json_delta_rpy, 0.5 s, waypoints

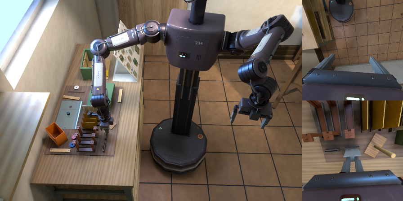R 446 -423 949, 1 -3 -100, -98 -20 0, 13. L 544 285 1406, 0 0 -100, 0 100 0, 110. Base. Camera 1205 45 2266, -61 -15 -77, -24 97 -1

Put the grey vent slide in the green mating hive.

{"right": {"position": {"x": -12.2, "y": -4.4, "z": 68.7}, "grip": 0.09}, "left": {"position": {"x": 0.2, "y": 0.2, "z": -0.1}, "rotation": {"roll": -0.1, "pitch": -0.1, "yaw": 0.0}}, "base": {"forward": 0.0, "left": -0.2, "turn_left": 0.0}}
